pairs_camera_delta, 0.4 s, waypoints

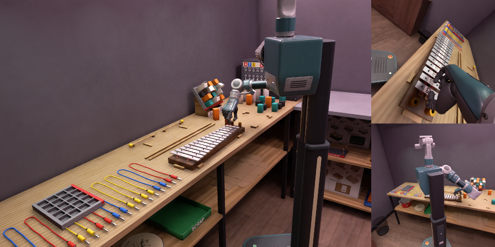R 273 -5 1729, 8 94 32, -62 30 -72, 13, tips 18 27 107, 17 67 108, 7 44 67, -10 41 60, -22 40 54. Base. Camera 670, -6 -94 -34

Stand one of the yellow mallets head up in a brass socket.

position x=-2 y=-23 z=-9 rotation rx=-0.1 ry=+0.0 rz=+0.0 grip=-1 thumb thumb_x=+0 thumb_y=+1 thumb_z=+0 index index_x=+0 index_y=+0 index_z=+0 middle middle_x=-1 middle_y=+0 middle_z=+7 ring ring_x=+0 ring_y=-1 ring_z=+6 little little_x=+0 little_y=-1 little_z=+4 | base forward=+0 left=+0 turn_left=+0.0
